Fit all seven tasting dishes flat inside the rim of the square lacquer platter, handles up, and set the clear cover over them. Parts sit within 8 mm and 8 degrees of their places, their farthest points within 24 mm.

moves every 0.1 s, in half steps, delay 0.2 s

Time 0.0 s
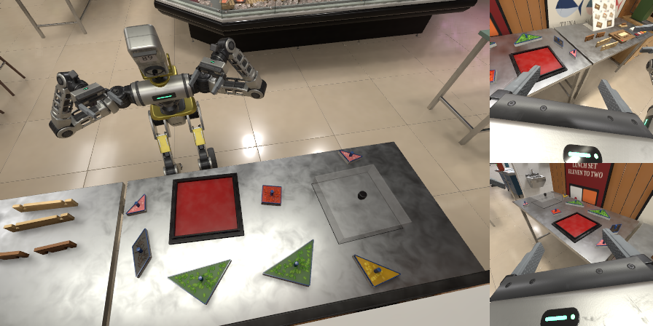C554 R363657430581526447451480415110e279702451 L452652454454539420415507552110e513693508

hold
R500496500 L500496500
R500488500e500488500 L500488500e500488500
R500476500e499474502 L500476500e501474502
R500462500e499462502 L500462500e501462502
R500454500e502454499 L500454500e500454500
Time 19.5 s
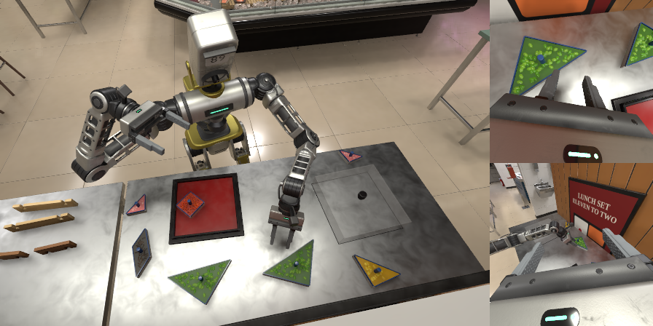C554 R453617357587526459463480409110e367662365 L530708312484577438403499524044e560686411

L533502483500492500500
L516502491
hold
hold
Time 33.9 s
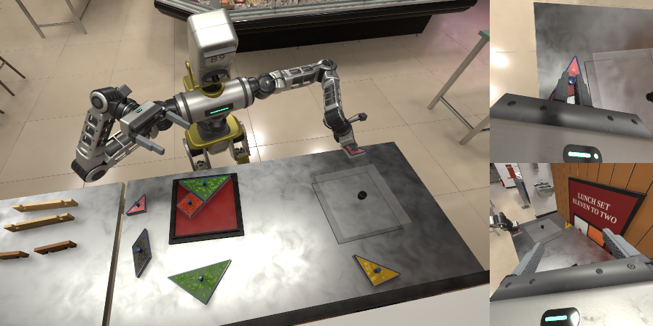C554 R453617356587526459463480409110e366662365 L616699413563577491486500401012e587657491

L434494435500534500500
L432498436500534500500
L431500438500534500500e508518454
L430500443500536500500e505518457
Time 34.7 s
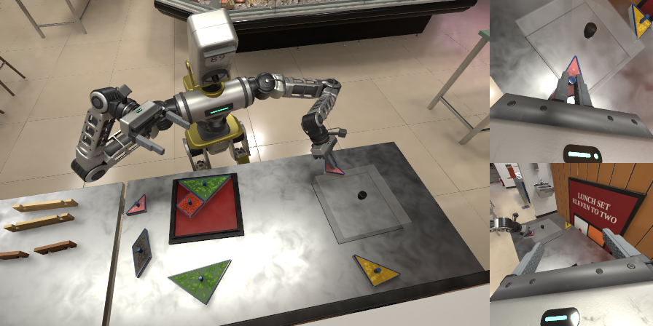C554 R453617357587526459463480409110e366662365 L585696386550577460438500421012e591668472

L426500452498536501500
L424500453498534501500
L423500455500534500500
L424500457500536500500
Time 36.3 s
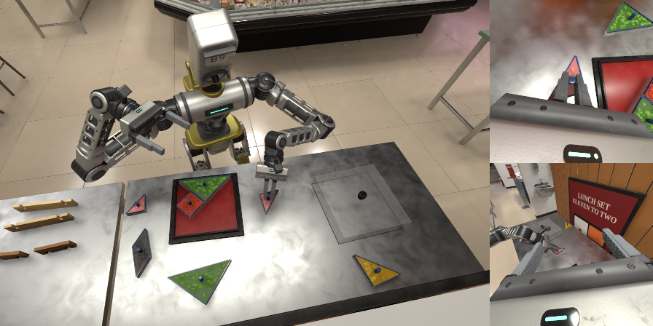C554 R453617356587526459463480409110e366662365 L516696351488577438402500520012e577680427

L418498483501536502500
L420500487500536500500
L419500492500536500500
L417498494500536500500
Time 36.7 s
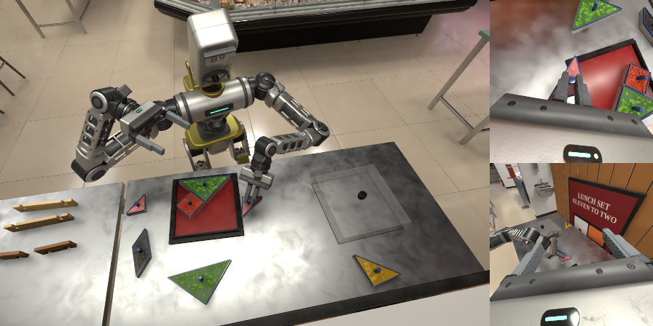C554 R453617356587526459463480409110e366662365 L498696347471577443411499545012e570680418

L418498498498536501500
L419500502498534501500
L418502504500534500500
L417510507500536500500
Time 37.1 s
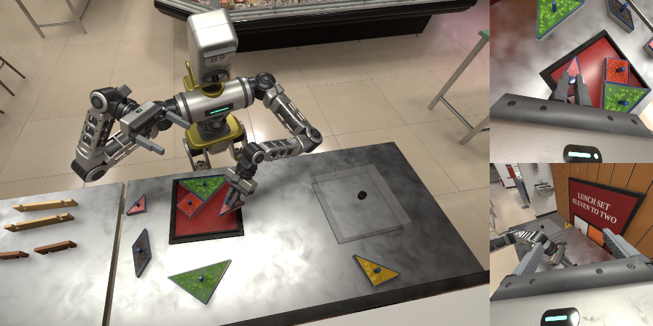C554 R453617356587526459463480409110e366662365 L480696346456577453427500568012e561680409

L420518510501534502500
L430530511501528502500
L446538509500522500500
L469538507500514500500
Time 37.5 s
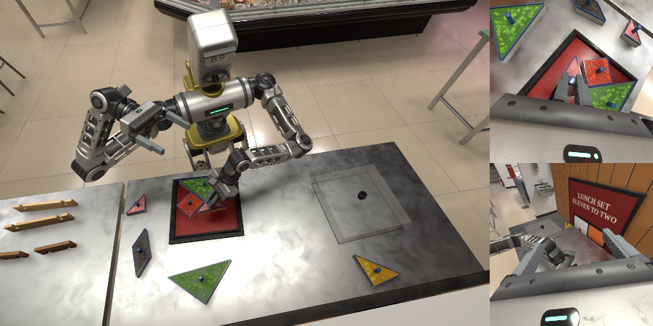C554 R453617356587526459463480409110e366662365 L462699347445577466447499585012e550681403

L488530503
L498518501500502500500
hold
hold
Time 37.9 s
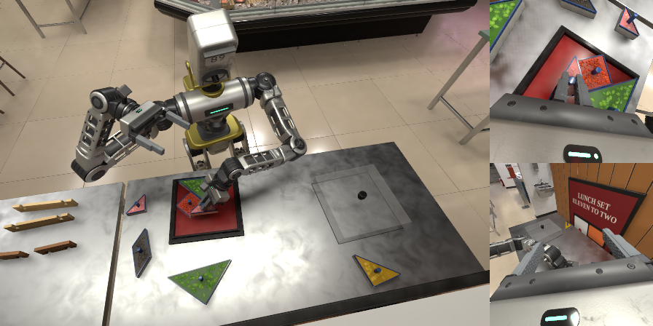C554 R453617356587526459463480409110e366662365 L455707348443577471455499589012e545684402

hold
L501502502
L501506502
L500512500
L500516500498500501500
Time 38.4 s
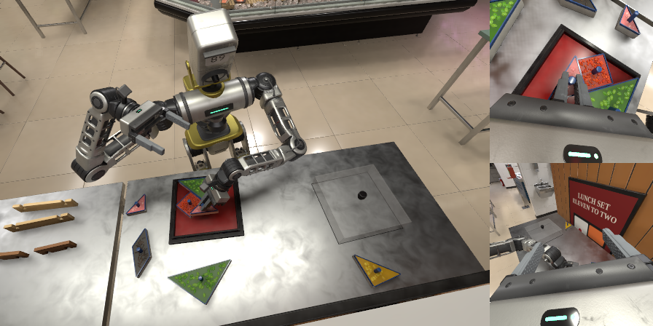C554 R453617356587526459463480409110e366662365 L455708349443577472455500589012e545685402

L500520500
L501522502
L500520500
L500518500
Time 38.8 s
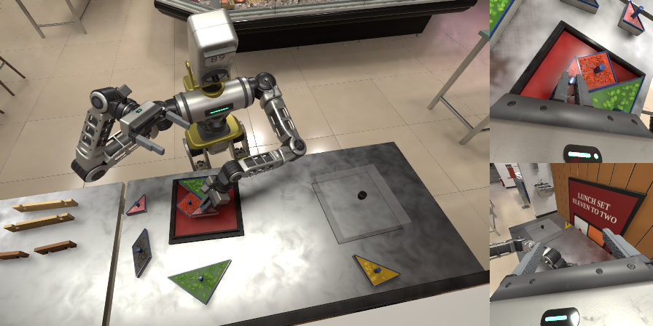C554 R453617356587526459463480409110e366662365 L455712349443577471455500589012e546687403

L500516500
L502512499
hold
L500500500
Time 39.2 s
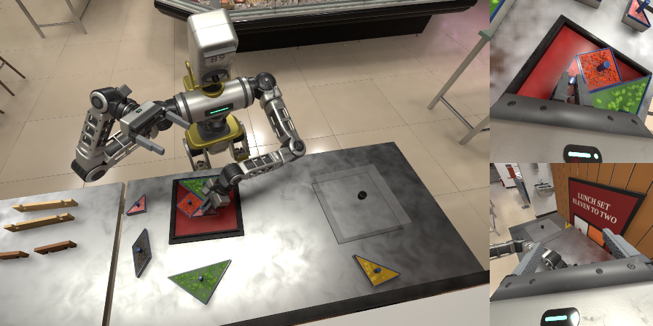C554 R453617356587526459463480409110e366662365 L455716349443577471455500589012e546689404

hold
hold
L500500500500500500531
hold
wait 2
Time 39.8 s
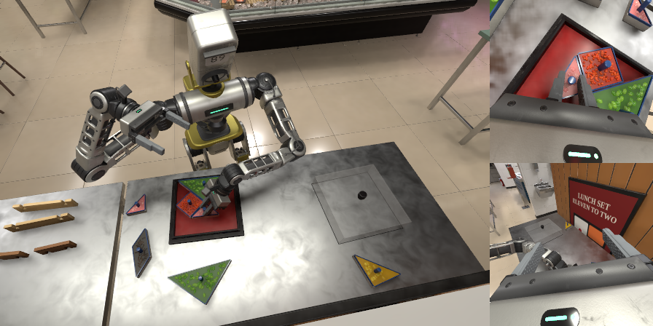C554 R453617356587526459463480409110e366662365 L456716349443577471455500589039e546689404

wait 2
L502488501
L507472502
L510454506
L513440511500500500540
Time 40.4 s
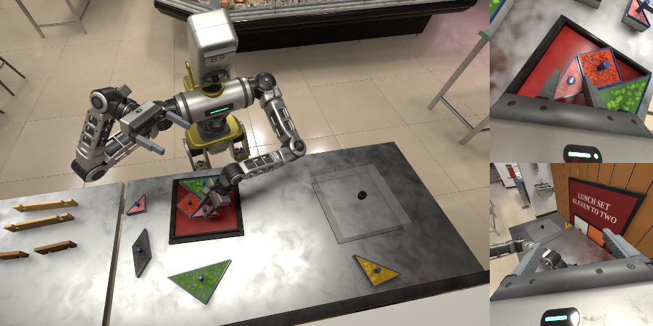C554 R453617356587526459463480409110e366662365 L456714349442576471455500589043e546689404

L521424517500500500540
L527416523500500500540
L528424525500500500528
L525438524
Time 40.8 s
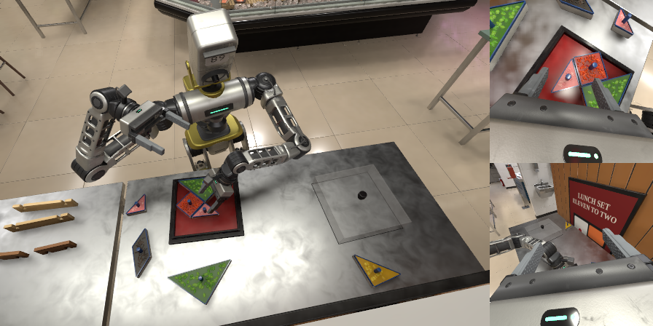C554 R453617356587526459463480409110e366662365 L460699352443576471455500589092e549682403

L517456518
L511472511
L505486505
hold
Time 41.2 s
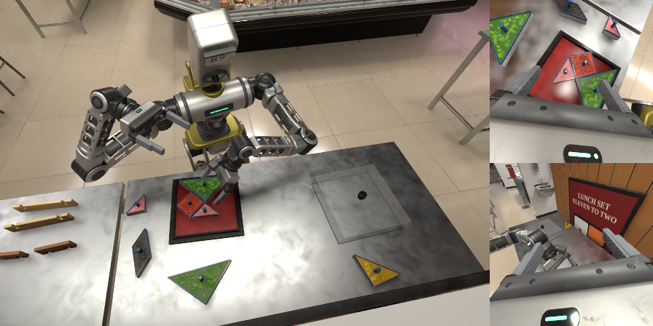C554 R453617357587526459463480409110e366662365 L465687356443576471455500589110e554676403

L500500500
hold
B498500500
B490500500
B476500500
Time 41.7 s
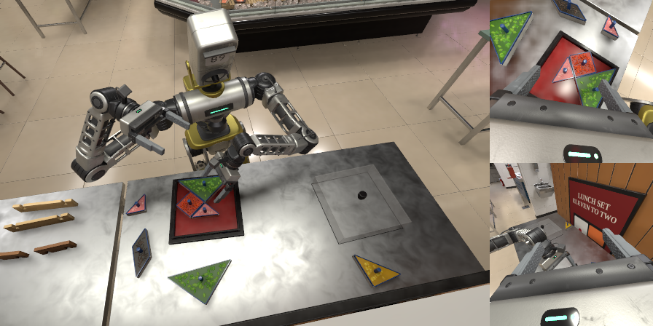C554 R453617356587526459463480409110e366662365 L465686357443576471455500589110e555675403

B465500500
B464500500
B475500500
B490500497
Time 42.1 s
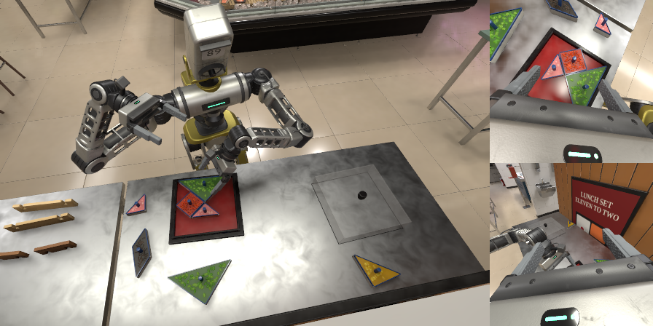C554 R448617367587526459463479409110e363662374 L461686367443576471455500589110e551675412

B500500486
B503500469
L496500501 B502500457
B500500456
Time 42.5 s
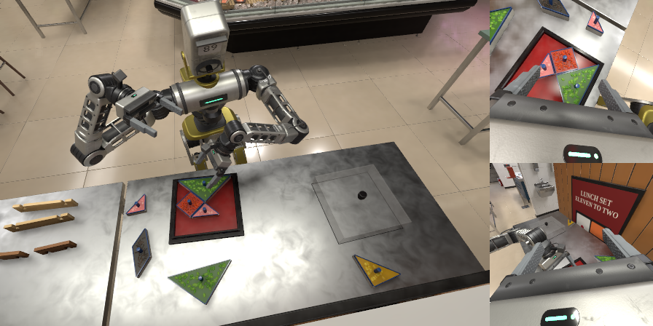C554 R444617371586526456460480410110e358662382 L456686371442576472457500590110e548675416

R498500501 B499500467
B500500484
R504500499 L504500499 B503500489
R504500499 B507500478
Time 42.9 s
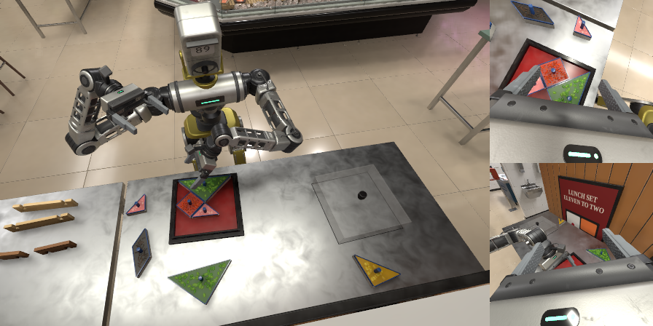C554 R432617373580526446450480416110e349662394 L444686372439576479468500595110e540675405

L499500498 B511500460
R496500499 L496500501 B515499446
L496500501 B517499438
R498502499 B518499435
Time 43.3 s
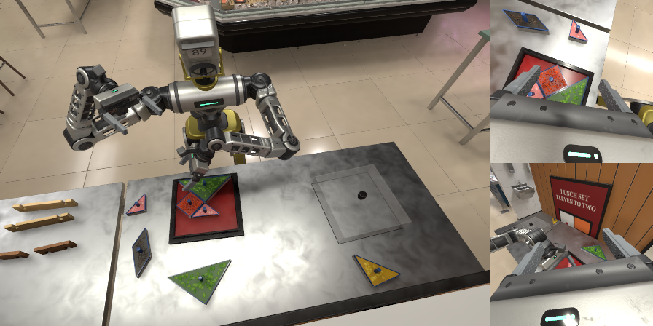C554 R425617372575526439443479420110e344662399 L437686369437576485477500597110e536675396

B517499438
B515499446
B511499459
L502500499 B507500475
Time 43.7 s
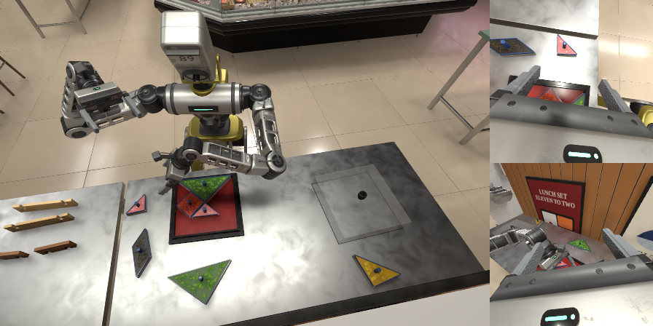C554 R408617372562526426429480433110e334663414 L419686367436576497496500600110e521675374

R502498501
R504498499 L504500499
hold
R500500500
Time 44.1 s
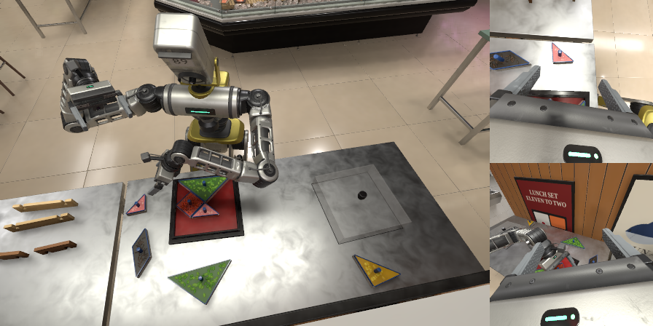C554 R402617373557526422425480437110e330662422 L413686367436576501502500600110e514675365

hold
hold
L493508496500498500460
L483518490500498500460
L469532486500496500460
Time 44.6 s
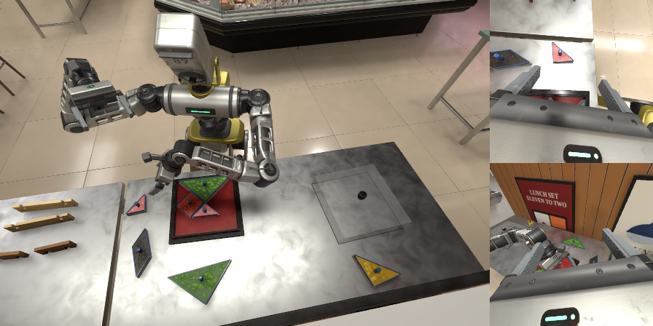C554 R403617373558526422425480437110e330662421 L414686367435576501502500600110e514675366

L457544481500494500474
L445556476500494500500
L439564474500492500500
L444560476500492500500
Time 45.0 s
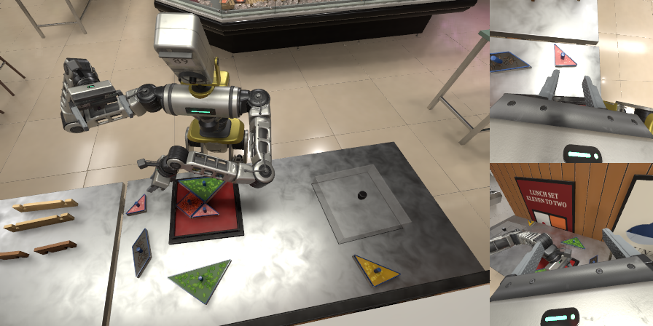C554 R403617373557526422425480437110e330662421 L407693364436576499499500600044e510677366

L453550480500494500500
L467534484498496501500
L479522491498496501500
L488510495
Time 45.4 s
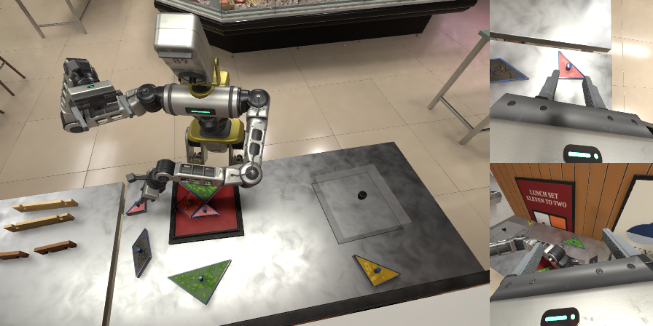C554 R403617373557526422425480437110e330662421 L395705359436577497494500600044e499682368

hold
hold
hold
L492510500
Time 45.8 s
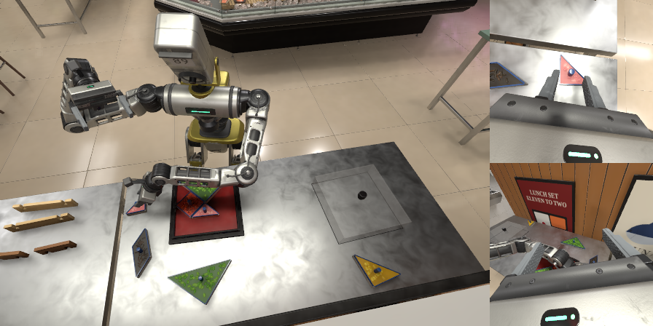C554 R403617373558526422425480437110e330662421 L392709357436577495493500600044e497683369

L483522499
L475536499
L473542499
L479536500
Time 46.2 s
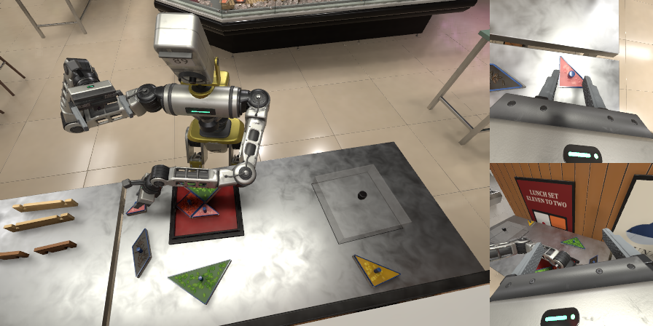C554 R403617373557526422425480437110e330662421 L389712357436577495493500600044e495683370

L488526501
L496514499
hold
L500500500
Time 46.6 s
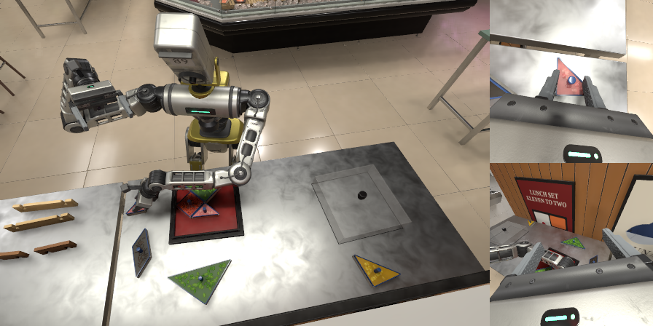C554 R403617373557526422425480437110e330662421 L385719357436577495493500600044e491686372

L500500500500500500460
L500500500502500499460
L500500500502500499460
L500500500500500500486
hold
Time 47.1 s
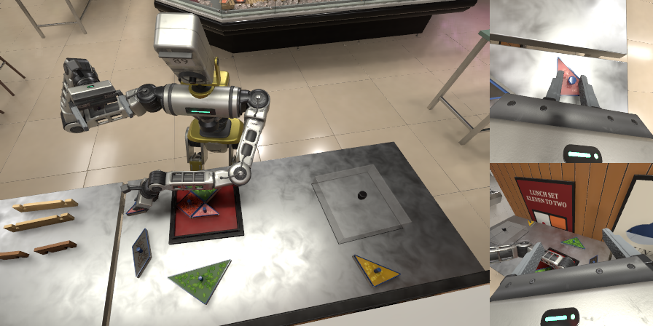C554 R403617373558526422425480437110e330662421 L385719357436577495493500600014e491686372

hold
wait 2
L500486500
L502472499
L511454501500496500500
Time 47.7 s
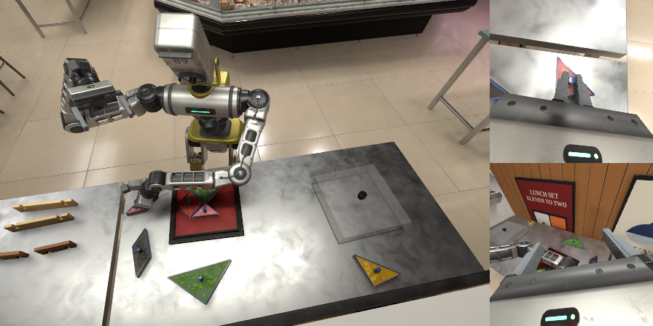C554 R403617373558526422425480437110e330662421 L385719357436577495493500600012e491686372

L522446506500490500500
L543450513500480500500
L561462518500472500500
L570476522500468500500
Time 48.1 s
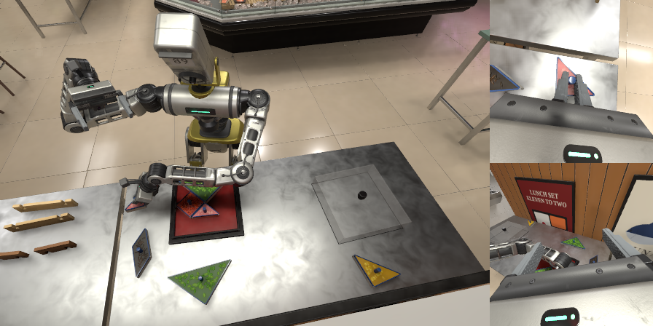C554 R403617372558526422425480437110e330662421 L389709358436577492487500599012e493683370

L573488523500466500500
L573496523500466500500
L573500523502468499500
L573504523502468499500
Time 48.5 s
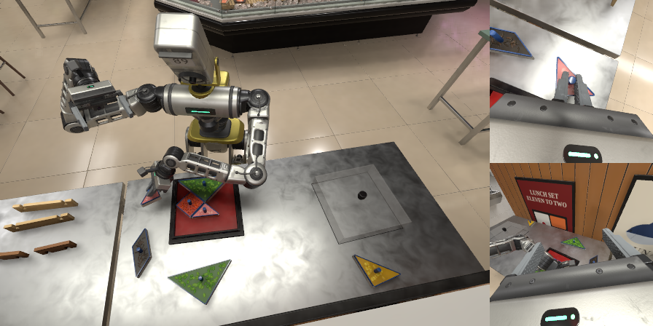C554 R403617373558526422425480437110e330662421 L405704363440576476463500593012e505682368

L572506521500466500500
L564508520499470498500
L554510516501476498500
L539514512502484499500
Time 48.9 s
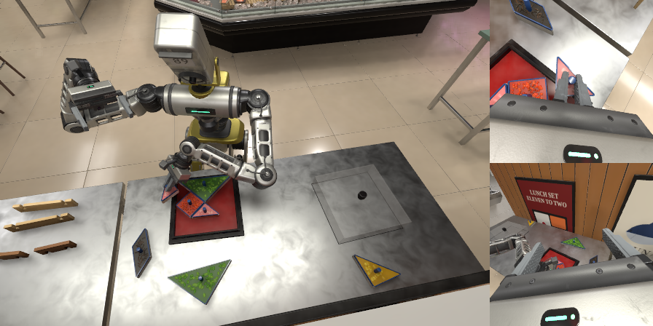C554 R403617373558526422425480437110e330662421 L421704368447576462441500581012e514685369

L523514508500490500500
hold
L502502501
hold
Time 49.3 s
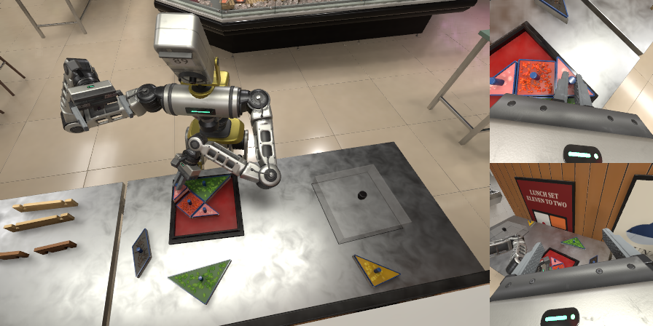C554 R403617373558526422425480437110e330662421 L428707370452576457432500574012e518688370

hold
L500504500
L500508500
L498512501
L498516501
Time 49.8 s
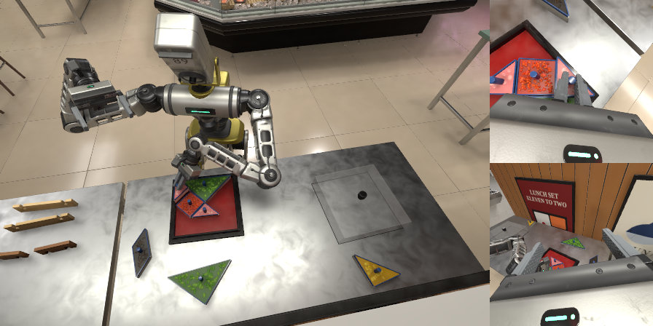C554 R403617373558526422425480437110e330662421 L428708370453577457432500574012e518688370

L500520500
L500522500
L500522500
L500520500
